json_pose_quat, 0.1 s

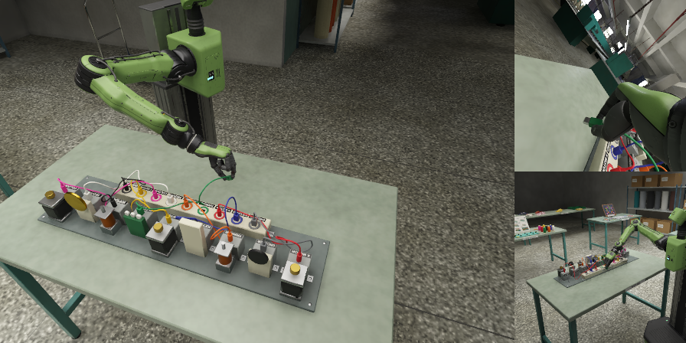R 523 -321 100, 43 -4 -90, 70 65 31, 4, tips 17 33 124, 16 59 125, 7 45 62, -10 43 56. Base. Camera 1111 -840 796, -50 56 -66, 75 66 -1
{"arm": {"position": [0.523, -0.321, 0.100], "rotation": [0.209, 0.412, 0.884, 0.075], "gripper": 0.004, "thumb": [0.017, 0.033, 0.124], "index": [0.016, 0.059, 0.125], "middle": [0.007, 0.045, 0.062], "ring": [-0.010, 0.043, 0.056]}, "base": [0.000, 0.000, 0.000]}

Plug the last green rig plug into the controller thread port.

{"arm": {"position": [0.527, -0.329, 0.109], "rotation": [0.276, 0.446, 0.850, 0.040], "gripper": 0.000, "thumb": [0.018, 0.043, 0.121], "index": [0.017, 0.050, 0.122], "ring": [-0.011, 0.043, 0.056]}, "base": [0.000, 0.000, -0.001]}
